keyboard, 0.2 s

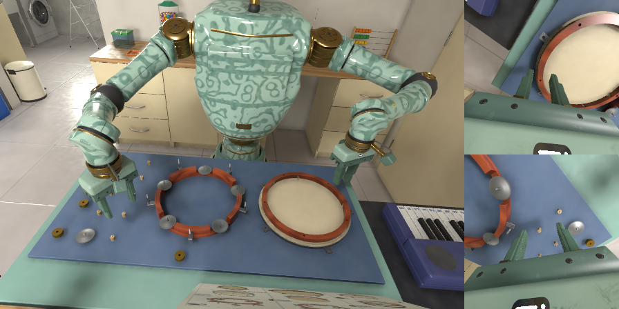R -257 506 418, 1 100 0, -60 1 -80, 56. L 352 506 544, 1 100 0, -93 0 -38, 32. Base. Camera 603, 3 62 78, 100 -5 0

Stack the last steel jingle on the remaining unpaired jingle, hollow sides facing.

R> a47 s20 q1
